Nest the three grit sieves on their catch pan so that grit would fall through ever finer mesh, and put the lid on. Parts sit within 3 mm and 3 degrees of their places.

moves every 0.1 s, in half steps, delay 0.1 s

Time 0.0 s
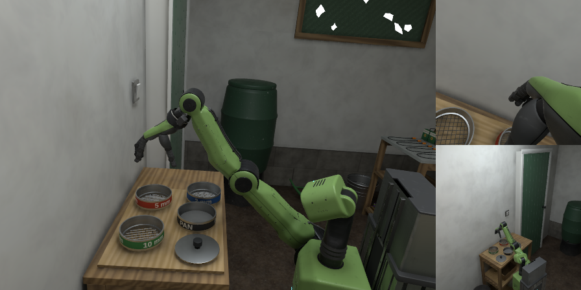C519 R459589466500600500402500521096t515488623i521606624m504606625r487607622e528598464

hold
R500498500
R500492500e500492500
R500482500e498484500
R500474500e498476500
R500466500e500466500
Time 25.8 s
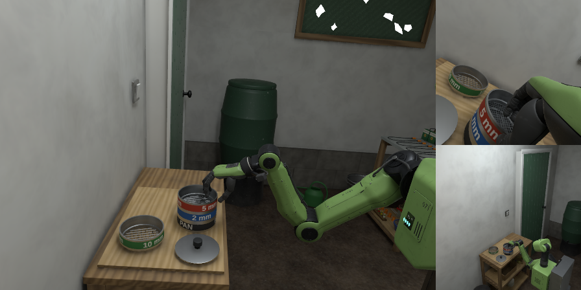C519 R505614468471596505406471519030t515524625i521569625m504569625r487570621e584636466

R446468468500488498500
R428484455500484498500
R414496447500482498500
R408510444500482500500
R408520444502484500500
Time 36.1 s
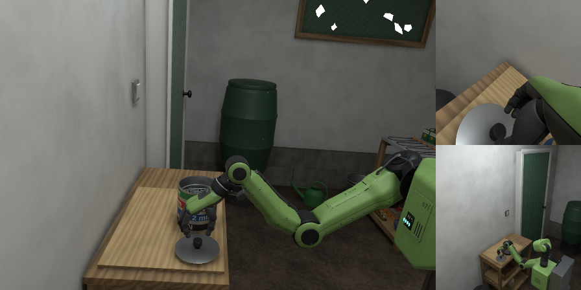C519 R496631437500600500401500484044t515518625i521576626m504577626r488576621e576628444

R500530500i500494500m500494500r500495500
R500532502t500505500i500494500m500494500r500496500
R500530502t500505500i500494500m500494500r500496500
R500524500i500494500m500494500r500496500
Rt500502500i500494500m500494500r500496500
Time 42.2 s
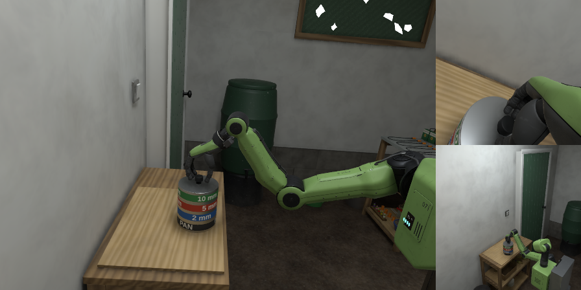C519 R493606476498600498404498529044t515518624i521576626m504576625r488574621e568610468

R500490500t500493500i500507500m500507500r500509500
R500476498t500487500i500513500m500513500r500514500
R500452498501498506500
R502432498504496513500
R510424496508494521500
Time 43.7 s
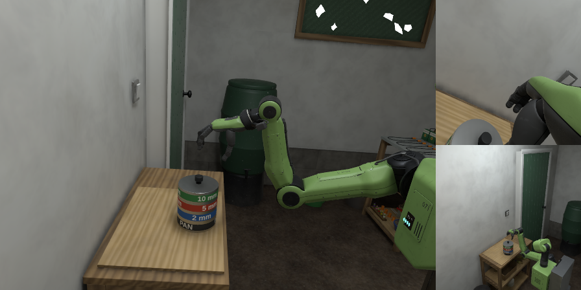C519 R503581473470595507407469521070t515504624i521589626m504589625r488590621e568609468

hold
hold
hold
hold
hold
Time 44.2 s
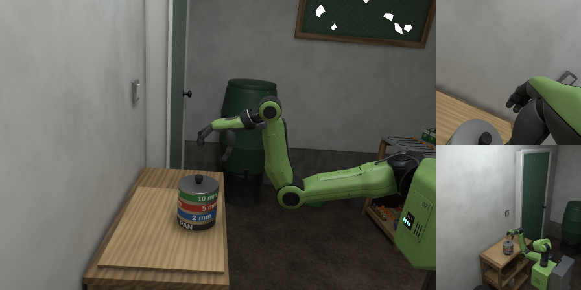C519 R503581473470595507407469521070t515504624i521589626m504589625r488590621e568609468

done
